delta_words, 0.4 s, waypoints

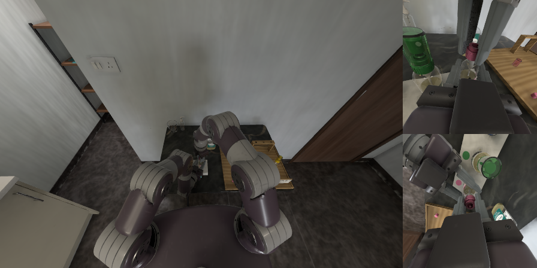R -4 748 450, -1 100 1, -52 -1 86, 25. L -2 795 452, 41 18 89, 91 0 -42, 39. Base. Head -6 49. Camera 888, 0 75 66, 100 0 0

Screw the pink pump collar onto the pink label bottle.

R down 3 near 1 close 10 L right 0 close 10 B500500500
